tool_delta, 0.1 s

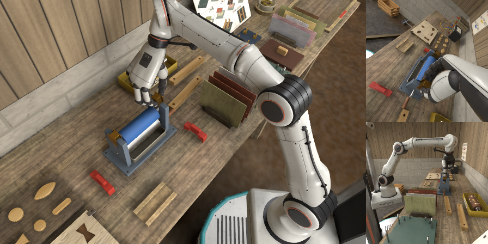R -57 726 620, 14 98 12, -63 18 -75, 21, tips 22 46 176, 33 89 178, 9 89 177, -14 60 80, -31 60 72. Base. Camera 915, 4 82 58, 100 -5 0

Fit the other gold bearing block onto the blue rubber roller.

R500497503496500500485t502525491i498487496m499488495r500500500l501500500 B500500500
